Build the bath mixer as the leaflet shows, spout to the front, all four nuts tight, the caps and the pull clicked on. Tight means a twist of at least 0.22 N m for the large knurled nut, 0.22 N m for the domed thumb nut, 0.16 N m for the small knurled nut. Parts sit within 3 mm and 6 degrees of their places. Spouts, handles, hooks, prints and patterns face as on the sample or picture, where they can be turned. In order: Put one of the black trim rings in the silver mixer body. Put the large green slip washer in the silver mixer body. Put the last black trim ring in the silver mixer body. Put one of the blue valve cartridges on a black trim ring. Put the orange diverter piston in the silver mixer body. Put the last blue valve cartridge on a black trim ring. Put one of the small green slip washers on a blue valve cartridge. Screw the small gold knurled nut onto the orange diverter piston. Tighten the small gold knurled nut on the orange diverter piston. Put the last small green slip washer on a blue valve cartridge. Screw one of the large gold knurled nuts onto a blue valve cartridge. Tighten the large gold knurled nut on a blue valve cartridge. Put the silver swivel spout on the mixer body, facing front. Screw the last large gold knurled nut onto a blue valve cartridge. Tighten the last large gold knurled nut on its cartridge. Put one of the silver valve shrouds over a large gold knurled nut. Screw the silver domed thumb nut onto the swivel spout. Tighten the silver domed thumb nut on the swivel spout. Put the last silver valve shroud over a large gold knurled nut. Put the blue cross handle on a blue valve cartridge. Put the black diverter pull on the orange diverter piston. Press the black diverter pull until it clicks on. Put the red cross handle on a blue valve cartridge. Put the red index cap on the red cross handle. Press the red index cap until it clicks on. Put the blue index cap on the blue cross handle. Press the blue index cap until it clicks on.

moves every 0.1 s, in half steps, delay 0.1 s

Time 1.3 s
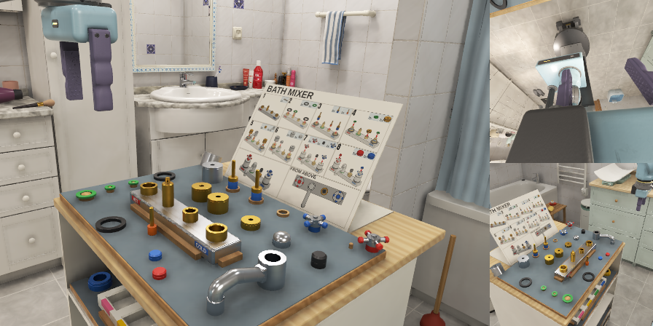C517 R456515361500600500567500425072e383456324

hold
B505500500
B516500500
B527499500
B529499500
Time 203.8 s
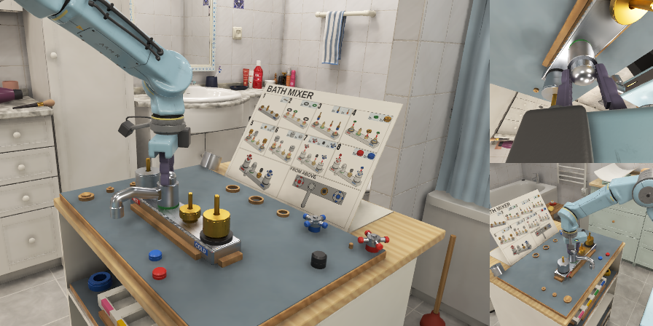C517 R468566436501600500488500401033e417476384

R514500490501608502500
R511500488500610500500
R508500485500612500500
R506500484500610500500
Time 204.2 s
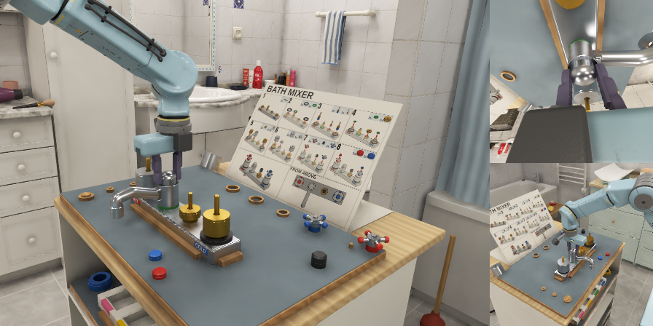C517 R471566434500600500418500443033e413478389

R503500482498610501500
R499500484498610501500
R495500485500610500500
R494500485500610500500
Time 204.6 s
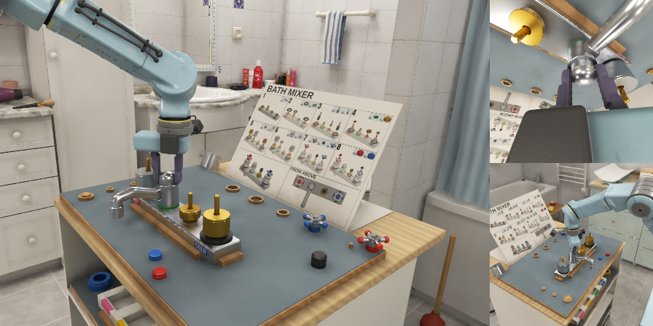C517 R472566431500600500402500522032e407481394

R490500486500608500500
R488500489498602501500
R489500493498584501500
R493500496500564500500e469526530
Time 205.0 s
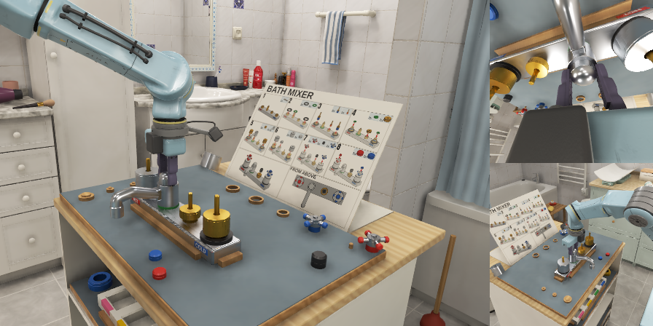C517 R469566428500600500454500589032e398485401

R495500497500542500500
R498500499500518500500
hold
hold
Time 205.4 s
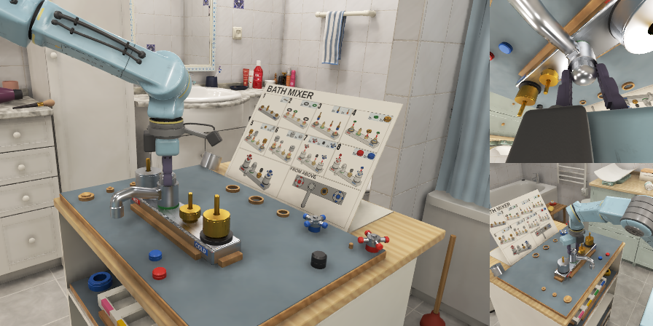C517 R468566428500600500476500597033e395488404

R500500500500514500500e488518516
R498500499500526500500e479532529
R498500499500530500500e476536532
R496500499500528500500e479536529
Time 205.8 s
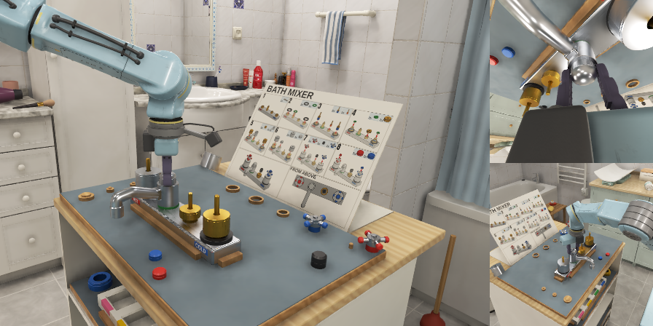C517 R468566428500600500488500599033e391493408

hold
R500502500500506500500
hold
hold
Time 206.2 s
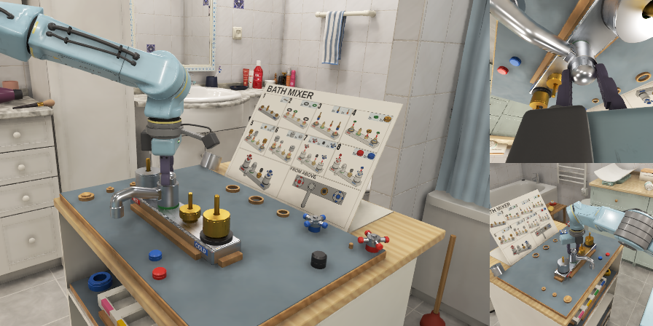C517 R468566428500600500498500600032e390496410

R499502498500502500512e496508507
Re495512510
hold
R500500500
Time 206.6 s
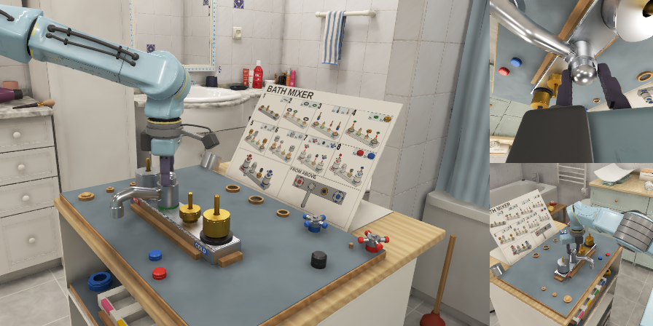C517 R468566428500600500499500600041e389497411

hold
hold
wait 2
R501486498e495506506
R502472499e492508507
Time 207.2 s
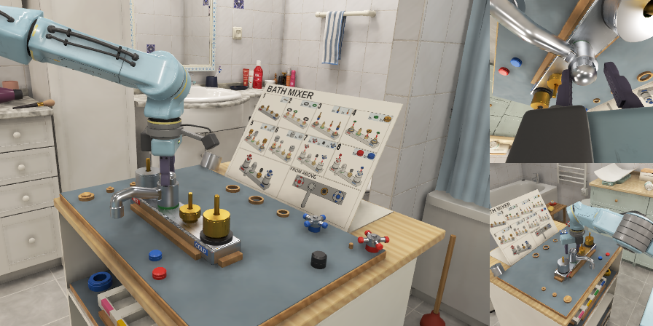C517 R468566428500600500499500600045e389497411

R503462516503496497500e494500500
R507460538507490494525
R514474567511482488500
R519496590516476483500
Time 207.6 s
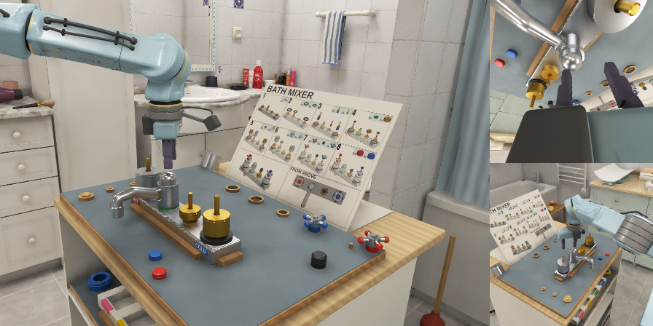C517 R469558433504600504494497600048e388497412

R520512603519472480500
R519520607519472480500
R521524604518474478500
R521526604518472476500
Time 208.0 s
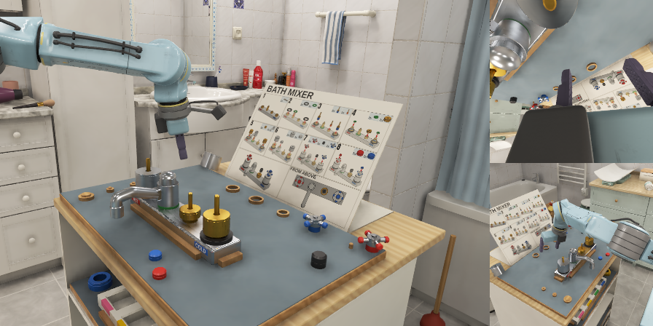C517 R473560455516597518473486595070e389503416

R521526604516474476500
R521526604515474475500
R519526605515474473500
R520524603515476473500
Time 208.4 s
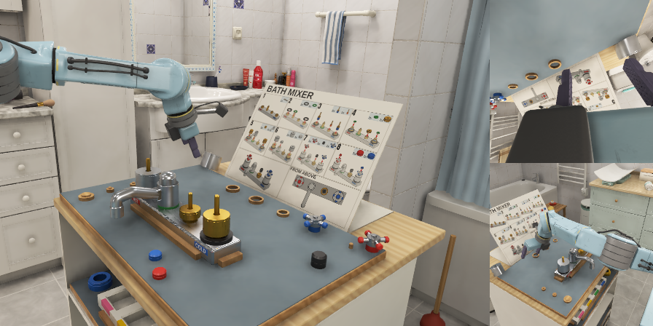C517 R478566478528590533452483586070e391513421

R522524602513476473500
R520524601512476471500
R519522590511480474500
R515522579510484476500
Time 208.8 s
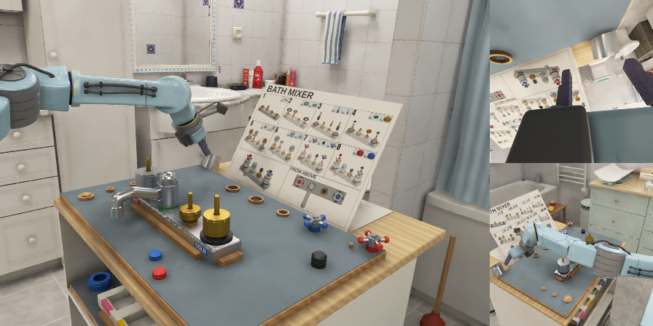C517 R482570500538580546434488574070e397525426

R514520561509488481500
R510516547506490484500
R507514531503492489500
R505510517
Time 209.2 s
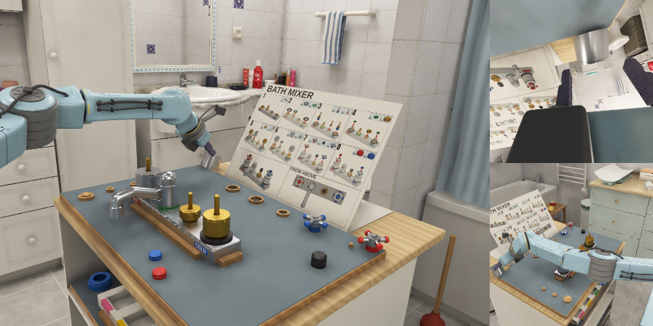C517 R484575513544572554426495568070e403536428

R502506506
R501504502502500499500
R498500501
hold
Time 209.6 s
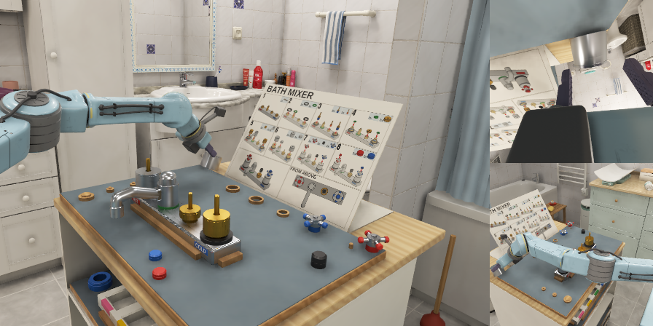C517 R485576514544571555426494567070e404537428

hold
hold
R501504502499500498500
R504508505501500498500
R507514510
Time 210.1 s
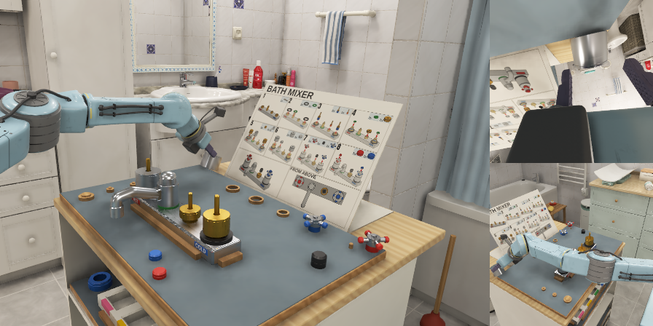C517 R485576514545571555426495567070e404537428

R513520515
R517526522
R519530523
R515524521
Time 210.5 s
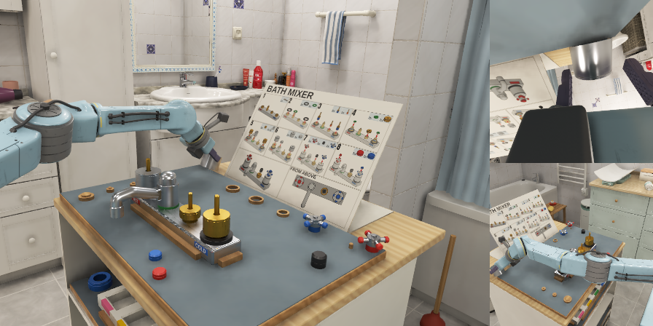C517 R488581518545571555426495567070e409542428

R504514513500498500500
R500504506
R501502502500500500460
R500500500500500500460
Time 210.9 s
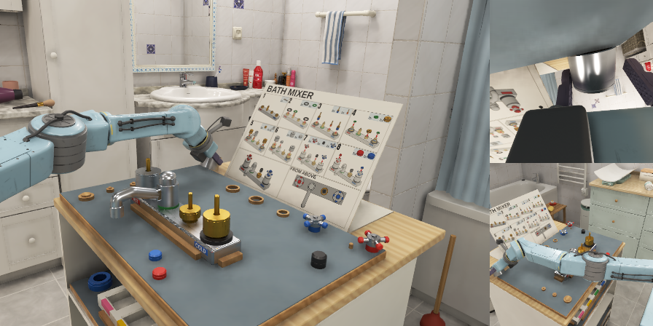C517 R489584520544571555426495567070e416547427

R500498500500500500460
R500498500500502500460
R500500500500502500490
R500500500500500500490
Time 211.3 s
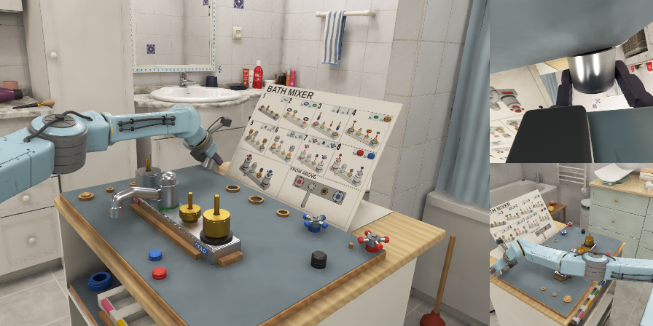C517 R489584520545571555426495567055e416547427

R500500500500500500490
hold
hold
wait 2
R499486496
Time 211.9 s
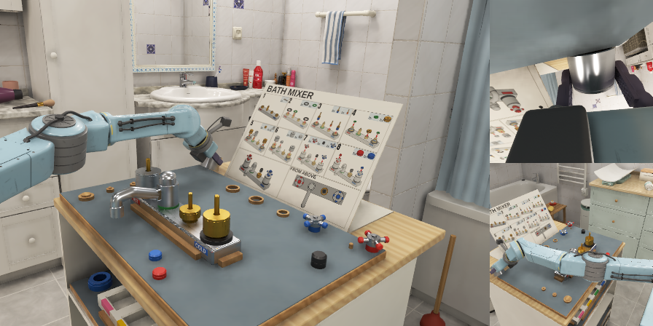C517 R489584520545571555426495567054e416547427

R495470489500498500500
R489446476e457456504
R485430465499496498500e444440502
R484418453499494496500e440424495
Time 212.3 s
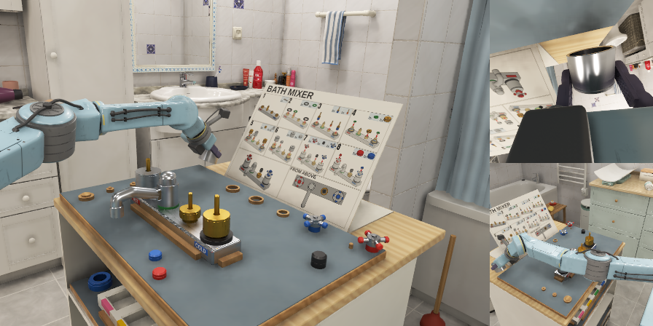C517 R487575516544571555425495566054e411542428

R485418442497492497500e444414486
R488428433498488499500e451410475
R494436423499486498500e462406470
R501450412501484498500e476406461
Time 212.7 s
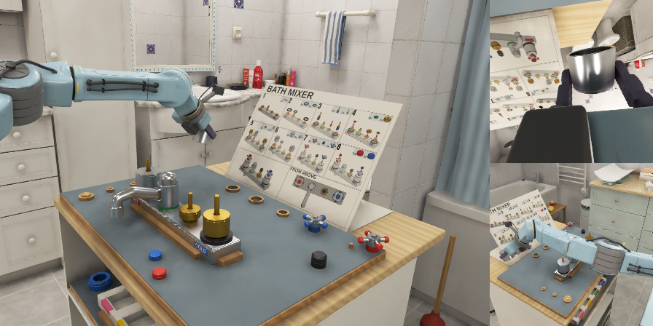C517 R484557501541570559419498559054e397518423

R506462407504482499500e491408455
R513474404506480500500e508412450
R515482404506480500500e522420448
R519488403508480500500e530430447
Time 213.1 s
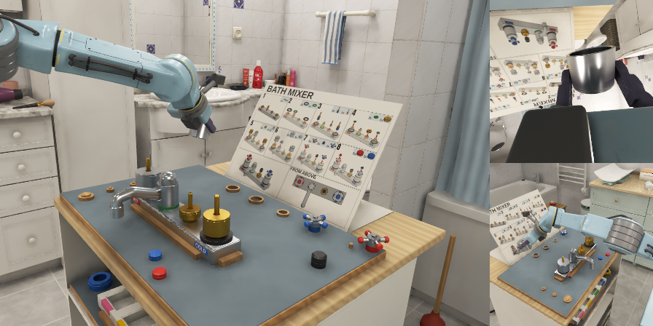C517 R486551483534567566412497548054e396503415

R521488402508480500500e538438447
R521490402508480500500e543446448
R523490401510480499500
R523490401512480498500
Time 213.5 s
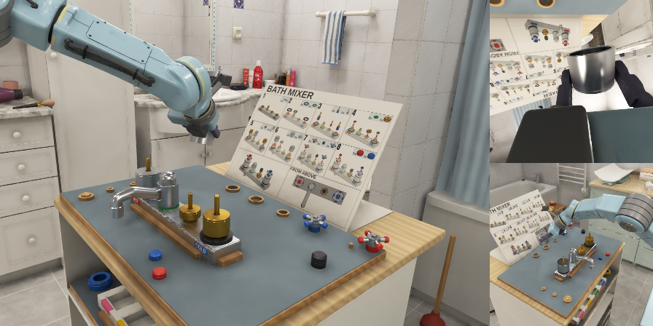C517 R490549461523562574406495534054e403489403

R521490402512480497500
R522488399512482497500
R523488401512482497500
R523490401512482497500
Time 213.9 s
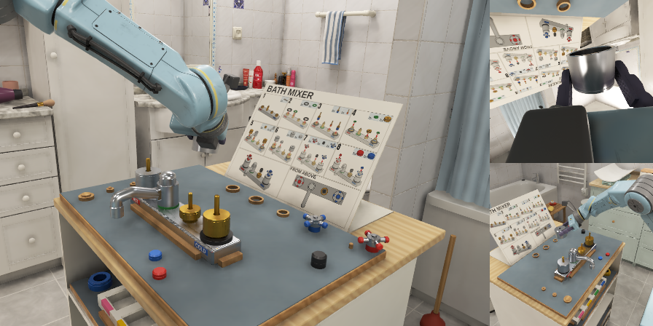C517 R494546440514555582402495520054e414480391

R522488399513482496500e559486447
R522488399513482496500
R523492401513484496500
R521498410513486496500
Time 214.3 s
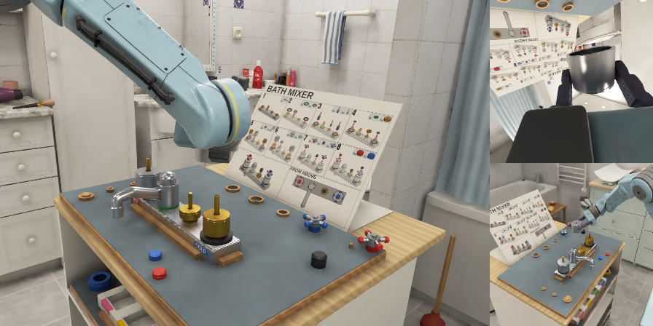C517 R498544418504546588400497506054e426476378

R518506421513488496500
R514518442510490497500
R509526462506494498500
R505524482
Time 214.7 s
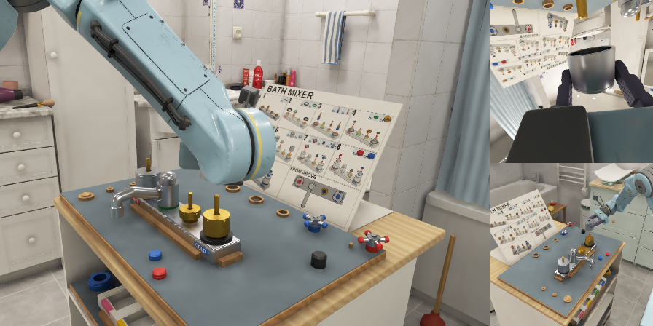C517 R501546403498539592400500497054e437476369

R502518491
R499508498
hold
hold
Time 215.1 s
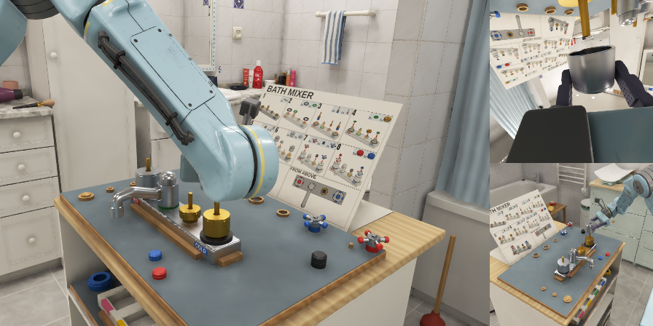C517 R501549402497538592400500497054e440478368

R500500500
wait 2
R500504500
R500508500
R500518500
R500526500
R502536499
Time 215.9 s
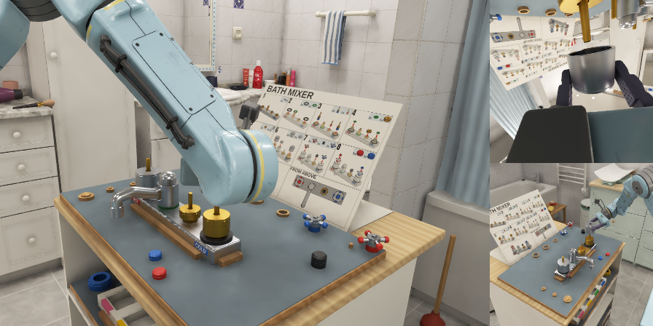C517 R501552402497538592400500497054e442479368

R502540499
R500536500
R498530501
R499526498
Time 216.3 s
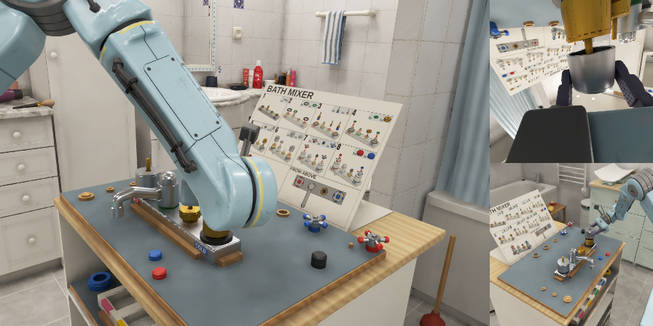C517 R501559402497538592400500497054e446483370

R500524500
R500524500e514518511
R500524500
R500524500
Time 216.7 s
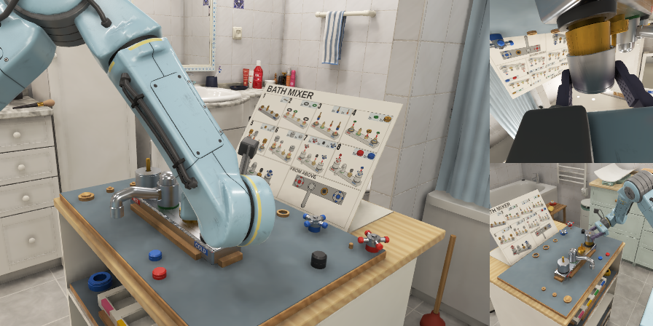C517 R501565401497538592400500497054e449486371

R500522500
R501520502
R500514500
hold
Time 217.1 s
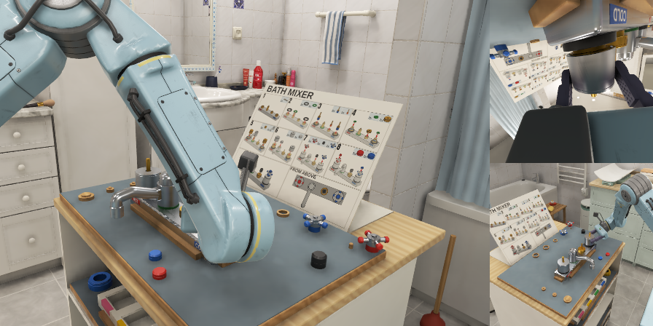C517 R501570402497538592400500497054e451489373

R500502500
hold
hold
R500500500500500500511
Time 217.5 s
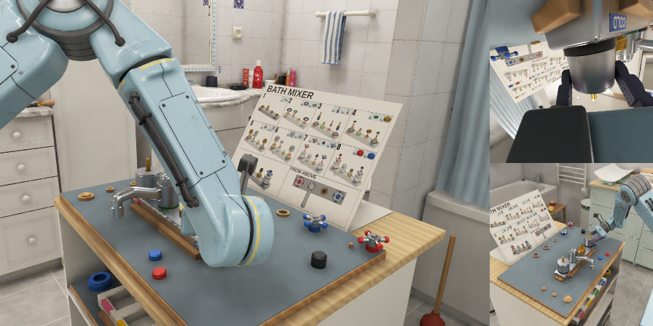C517 R501571402497538592400500497054e452490373

hold
hold
hold
hold
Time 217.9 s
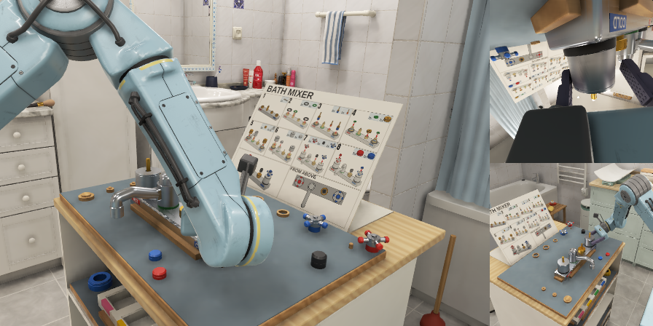C517 R501571402497538592400500497066e452490373

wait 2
R502488499
R504470501
R504442501499500498500
R505420503497500497500
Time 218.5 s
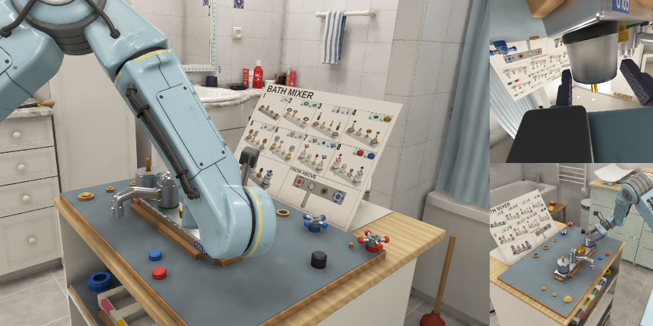C517 R502567402497538592400500497066e451488372

R509418508493496490500
R517430514486494481474
R525454520479490473500e465486515
R530476522474486468500
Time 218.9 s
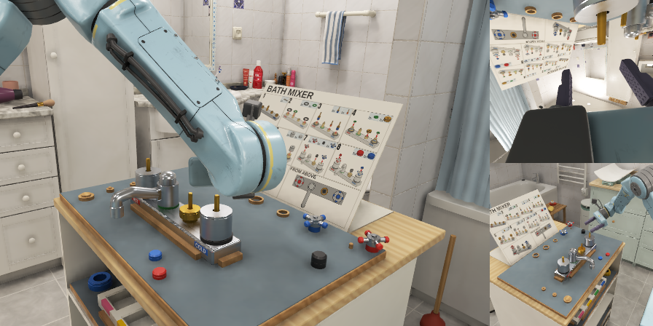C517 R505550404499545589401510494062e441479370

R535500525471482465500
R535512525471480465500
R535522525469480467500
R535526527468478468500
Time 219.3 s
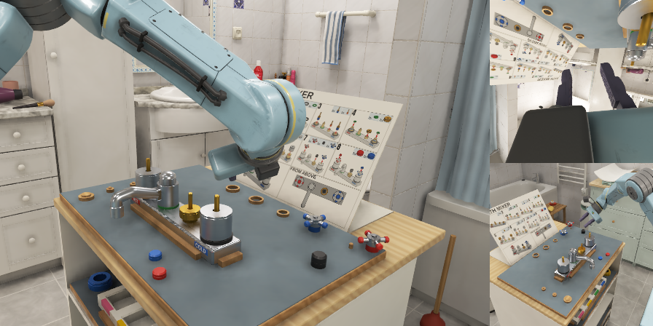C517 R512550409501564577408531475040e438481375

R537528525468476470500
R535530525469474472500
R534530523469474474500
R534528523469472474500
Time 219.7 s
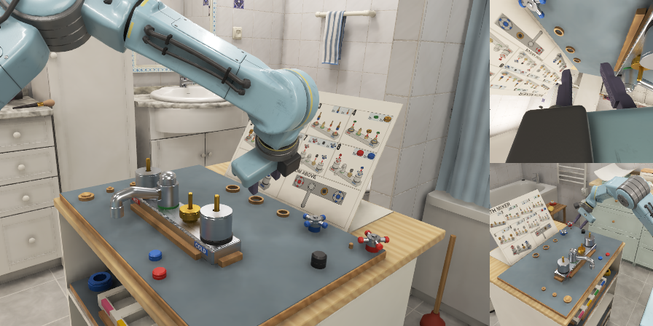C517 R521557415504582557426541446040e441489385

R536528523468472476500e513544538
R536526523468470478500e515548537
R535528525467470481500
R536526523468468482500
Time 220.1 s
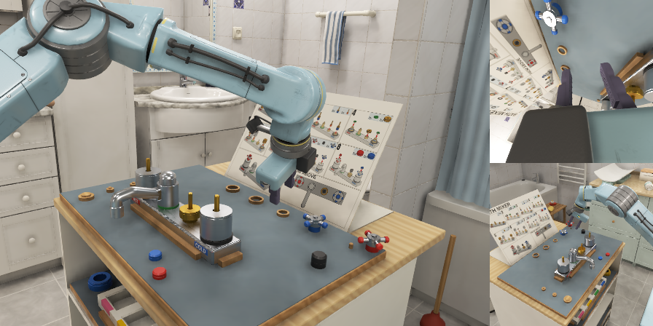C517 R528563419507591540446537425040e444497391

R535528525466466483500
R533528521466468485500
R534528523467468489500
R533528521468468491500
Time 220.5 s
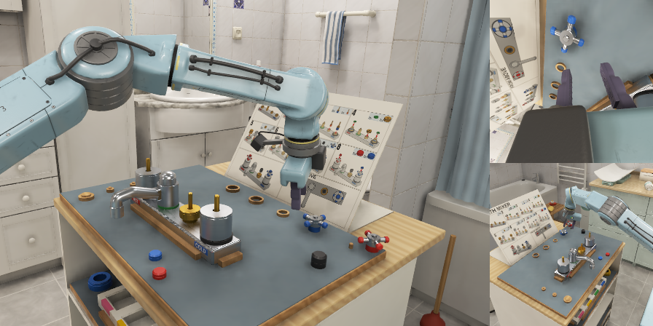C517 R535569424511598517471520406040e450509396

R530526518473472493500
R524522516477478494500
R517518509486486496500
R508512506493492498500
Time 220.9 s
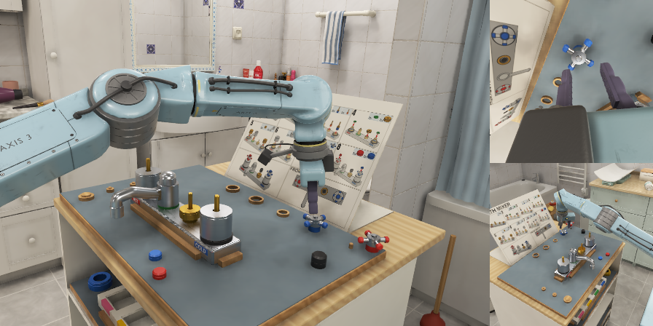C517 R542574428514599500490502401040e458523396

R504506501
hold
hold
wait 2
R500504500
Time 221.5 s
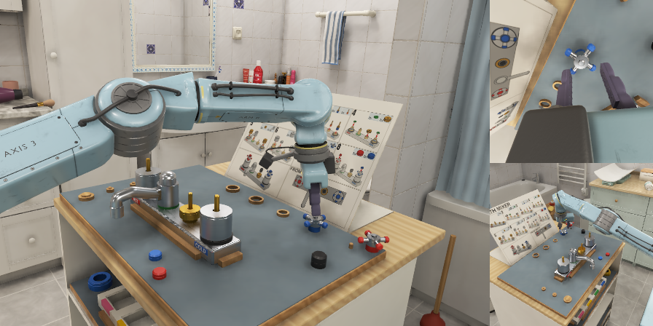C517 R542575429514599499492500400040e460526396

R500510500
R502518501
R504522501
R506528498
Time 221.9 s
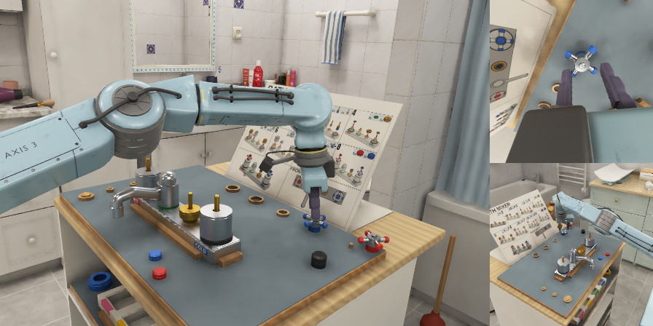C517 R543578429514599499492500400040e460527396

R504530499
R501524498500498500500
R501514496500498500460
hold
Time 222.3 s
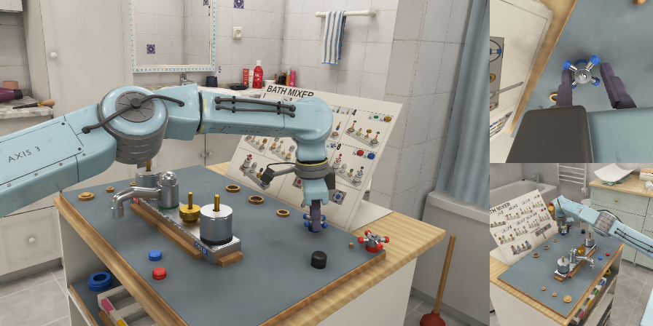C517 R543584428514599499493500400039e461530397

R502502499500502500500
hold
hold
hold
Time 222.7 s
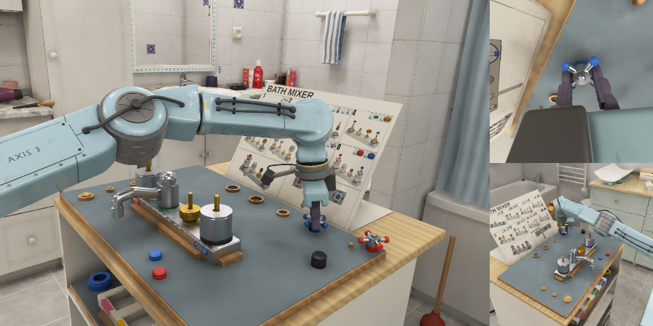C517 R544584428514599499492500400027e461530397

R500488500
R498470499
R488446493
R473430487
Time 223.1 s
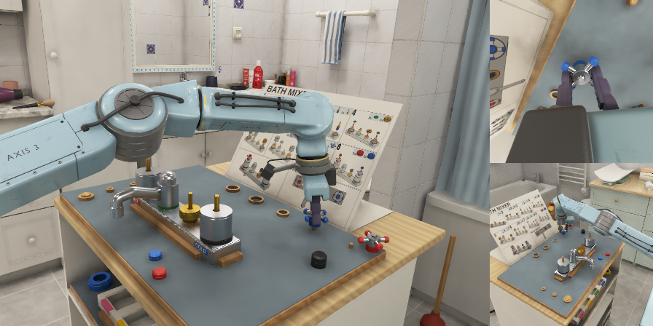C517 R543579428514599499492500400027e461528396

R456428478e442424515
R438436468
R429446465
R422448461
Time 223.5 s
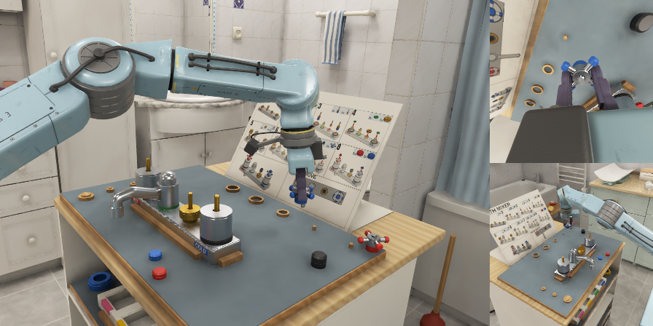C517 R532565422514599499492501400027e449512399

R421454459
R421456459
R418456457e418432485
R419460459e421438482
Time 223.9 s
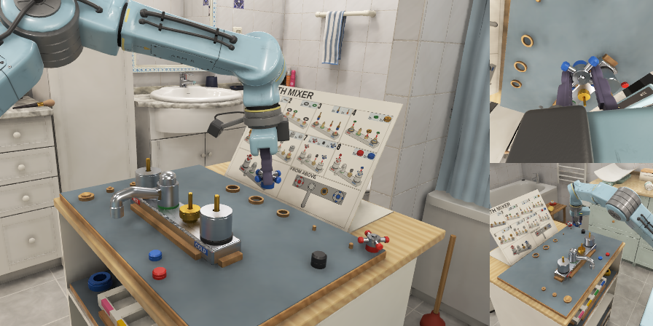C517 R513553412515599499492501400027e426490396

R424470462e428444476
R433480464e438454475
R445496470
R461512480
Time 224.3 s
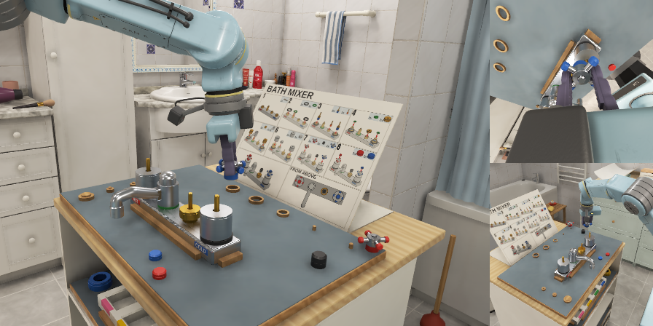C517 R499549405515599499492500400027e414481392

R478520490
R493516496
R500510500
hold
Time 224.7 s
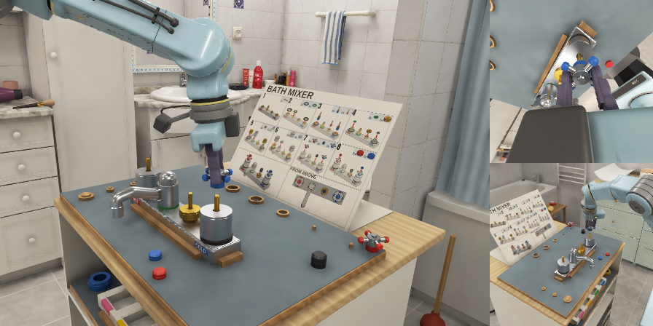C517 R495553403514599499492500400027e410479391

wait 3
R500502500
R499508498
R499516498
R500520500
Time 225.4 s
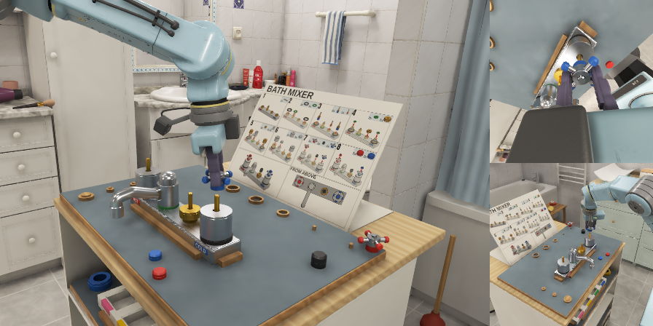C517 R495553403514599499492500400027e410479391

R500526500
R500530500
R499530498
R500532500
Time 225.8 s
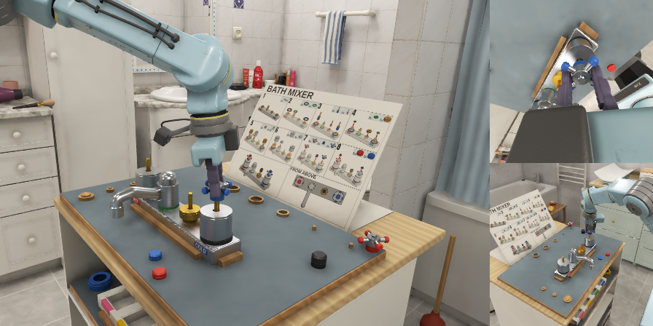C517 R495558403515599499492500400027e411481393

R502530499
R502526499
R502520499
hold
